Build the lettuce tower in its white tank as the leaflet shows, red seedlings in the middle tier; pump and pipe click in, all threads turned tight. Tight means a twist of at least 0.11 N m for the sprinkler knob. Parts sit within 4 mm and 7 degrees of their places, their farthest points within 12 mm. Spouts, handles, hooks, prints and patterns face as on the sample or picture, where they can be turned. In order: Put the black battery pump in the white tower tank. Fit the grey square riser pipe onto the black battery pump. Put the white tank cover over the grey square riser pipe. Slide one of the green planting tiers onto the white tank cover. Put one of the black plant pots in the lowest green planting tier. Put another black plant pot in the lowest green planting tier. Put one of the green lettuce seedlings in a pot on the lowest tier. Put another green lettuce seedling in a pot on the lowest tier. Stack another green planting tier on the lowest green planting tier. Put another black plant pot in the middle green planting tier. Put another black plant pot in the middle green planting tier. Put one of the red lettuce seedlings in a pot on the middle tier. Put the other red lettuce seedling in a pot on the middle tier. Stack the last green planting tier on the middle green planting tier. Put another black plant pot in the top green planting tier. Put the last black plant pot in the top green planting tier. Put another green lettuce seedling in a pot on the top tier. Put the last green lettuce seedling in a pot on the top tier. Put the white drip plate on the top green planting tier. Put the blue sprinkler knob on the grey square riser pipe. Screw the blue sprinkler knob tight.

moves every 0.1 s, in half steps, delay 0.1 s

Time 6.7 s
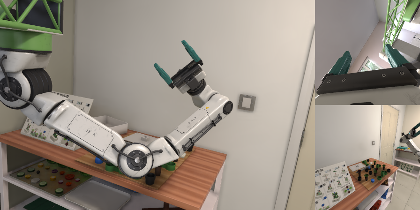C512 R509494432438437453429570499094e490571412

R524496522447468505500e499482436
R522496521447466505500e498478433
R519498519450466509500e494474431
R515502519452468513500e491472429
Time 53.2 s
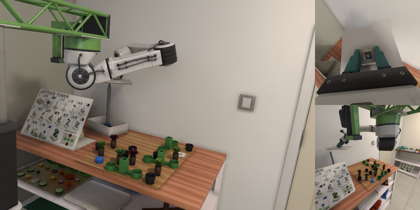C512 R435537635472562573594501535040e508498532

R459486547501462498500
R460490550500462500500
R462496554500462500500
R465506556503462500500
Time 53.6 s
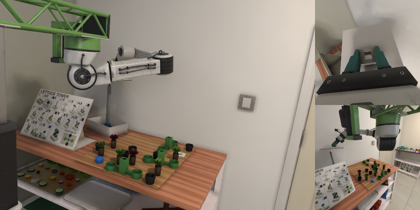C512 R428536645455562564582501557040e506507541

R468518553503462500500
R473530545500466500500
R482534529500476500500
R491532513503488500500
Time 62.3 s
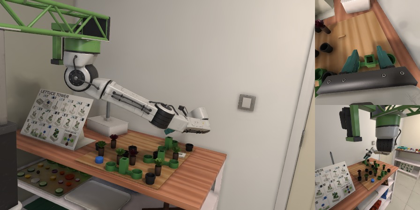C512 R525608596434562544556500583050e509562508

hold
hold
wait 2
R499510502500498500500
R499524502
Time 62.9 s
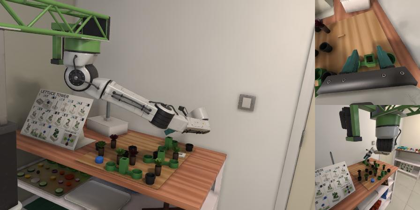C512 R525609596434562543555500583050e509562509

R499538502
R500542497
R498536499
R500524500
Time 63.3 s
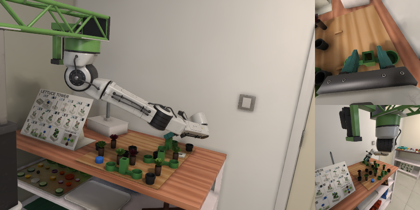C512 R524617596434562543555500584050e507565512

R500512500
hold
hold
R500500500500500500479
hold
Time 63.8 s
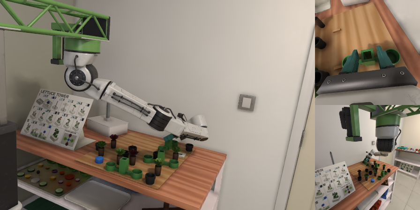C512 R524619596434562543555500584050e507566512

hold
hold
hold
hold
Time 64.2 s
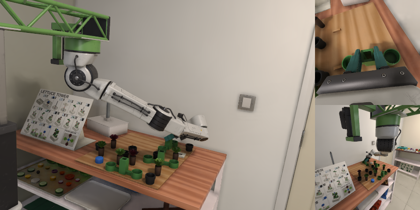C512 R524619596434562543555500584035e507566513

hold
R500498500500500500492
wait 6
R500484500
R500466500
R495440504500508500500
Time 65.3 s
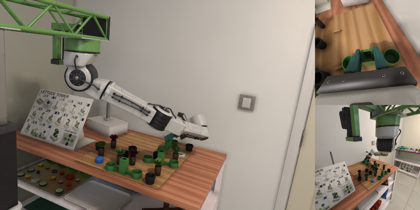C512 R525617596434562543555500584035e507565512

R489420509502518501500
R475406519502524501500
R458404529500526500500
R445408537500528500500
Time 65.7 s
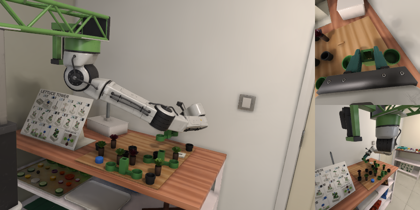C512 R519597600442562553567500574035e510561499

R441410539502532501500
R437414541502532501500
R434418542502532501500e512460476
R434422542500534500500
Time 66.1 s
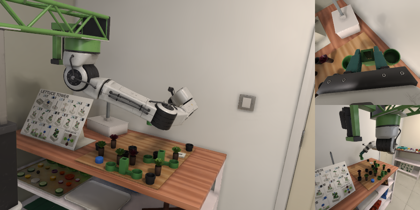C512 R506579609456562565583500556035e511555492

R434424542500534500500
R432426545502536501500
R430426544500536503500
R430428544499536502500
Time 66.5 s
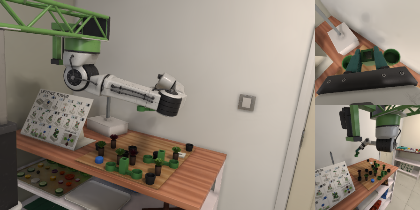C512 R492563618474562574594500533035e515537493

R433432543500534500500
R431436542500534500500e498388565
R430436541500536503500e491420579
R430436544500538503500e483428593
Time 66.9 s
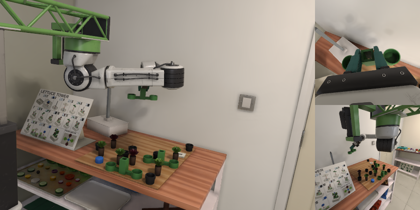C512 R479551626491562578599499512035e516517502

R427436544500538500500
R424438545500536500500
R422440545500536500500
R422444545500536500500e436440622
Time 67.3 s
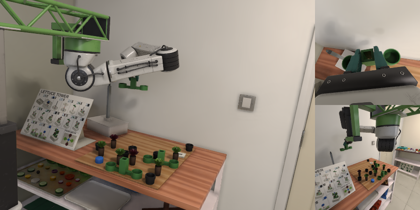C512 R461537637514562577598500482035e507497530

R419446546502536501500e428466626
R416454546502534501500e423494629
R413460547500532500500e411494623
R412474548500530500500
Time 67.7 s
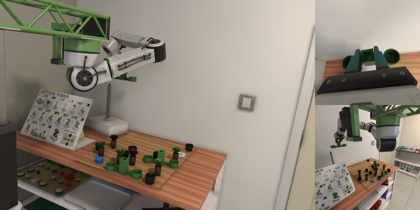C512 R443527647533562571591500458035e491493557

R411488547500528500500
R422514541500526500500
R442542530500522500500
R467550519500514500500
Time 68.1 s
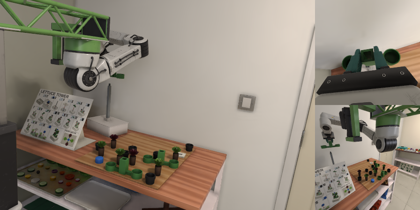C512 R428528655545562564582500443035e474491572

R485542507500508500500
R497524500
hold
hold
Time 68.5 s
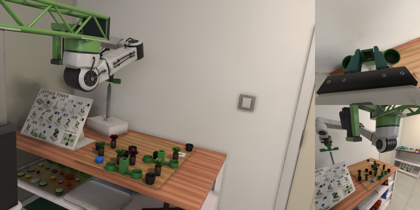C512 R425535657549562562579500438035e467495578

hold
R500510500
R500520500
R500526500499500502500
R500526500
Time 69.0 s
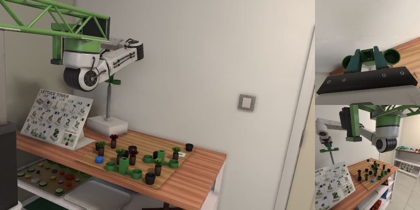C512 R425538657548562562579500438035e468497578

R501526498
R498522499
R498512499
hold
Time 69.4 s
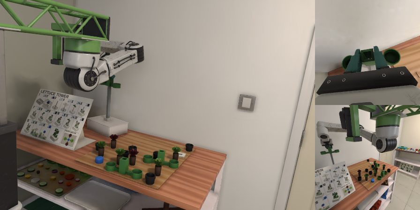C512 R425543657548563561579500438035e468499579

hold
R500500500
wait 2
R500514500
R500534500
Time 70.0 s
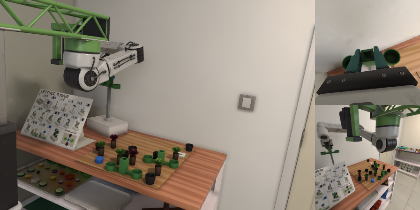C512 R425544657548563561579500438035e468500579

R500556500
R500568500
R500576500
R500576500
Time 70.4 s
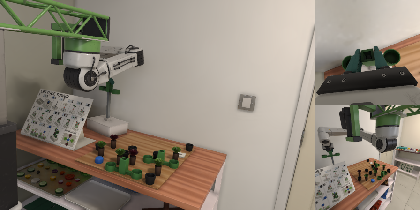C512 R425556657548563561579500438035e468507581

R502580501
R502580501
R502578501
R502578501
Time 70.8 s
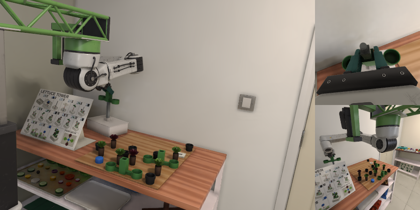C512 R425573657548563562579500438035e468517583

R502578501
R502576501
R502566501
R502556501
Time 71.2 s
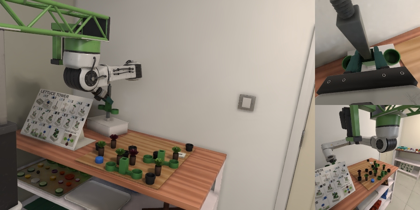C512 R425590657548563562579500438035e466526584

R502540501
R500526503
hold
R502502501
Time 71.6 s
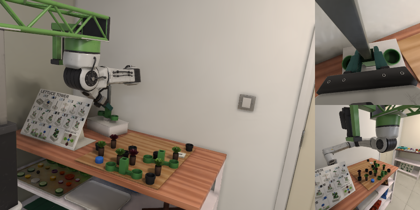C512 R425597657548563562579500438035e465530585

hold
hold
R500500500
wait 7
R500500500500500500510
hold
hold
hold
hold
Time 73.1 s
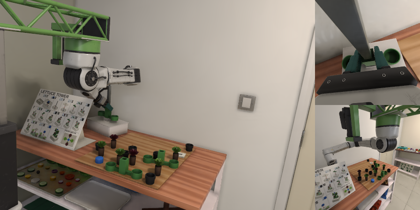C512 R425597657548562562579500438042e465530585

hold
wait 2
R494492491
R487482484499498502516
R482464473494496505500
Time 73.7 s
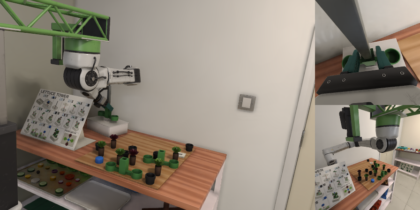C512 R425597656548562562579500438045e465530585

R485448462488494511500
R500438444481490513500
R515438430478488514500
R528450415476486517500
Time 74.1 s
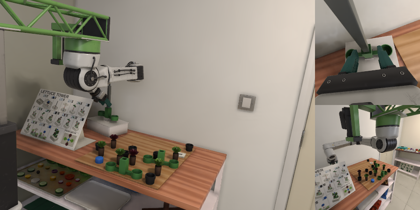C512 R422587648541570558582501442056e472523581

R532466405473486518500
R531482397471486516500
R524494392470484515500
R518506391470484515500
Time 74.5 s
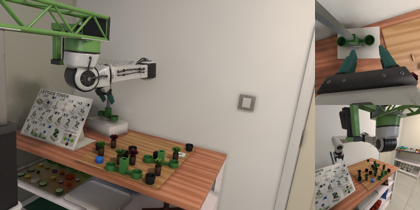C512 R428579628526584547587501451061e488518568

R512514389470484515500
R506522387468484514500
R504526387466484513500
R501534391466486513500
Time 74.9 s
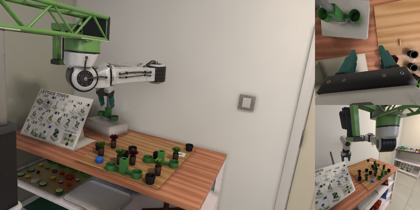C512 R431582602510596527593501463061e502522552

R498542391468486511500
R499552394467486509500
R499558401467484509500
R497572414470486508500
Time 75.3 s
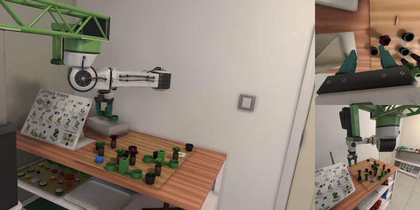C512 R431590582502600508596500472061e506528545

R497584432473488508500
R497590456477490505500
R499586477480492503500
R500566490
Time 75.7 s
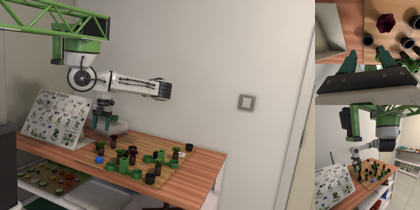C512 R430609567497599486598501481061e506543541

R500544497497498500500
R500520500
hold
hold
